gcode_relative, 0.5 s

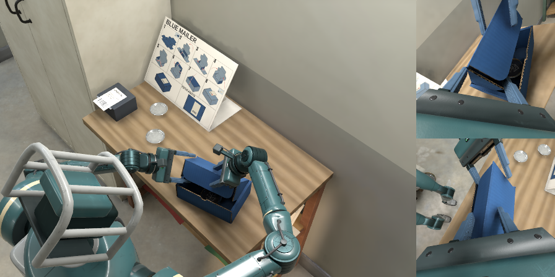R 529 -27 159, -9 58 -81, 89 41 19, 52. L 528 81 121, 67 -61 -42, -68 -27 -68, 78. Base. Camera -163 -496 1340, 52 38 -76, 58 -81 0

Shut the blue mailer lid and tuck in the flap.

T1 G91 G1 X-4.9 Y-0.4 Z-9.4 A0.2 B-5.2 C0.3 S51.4
T2 G91 G1 X-31.1 Y29.7 Z20.3
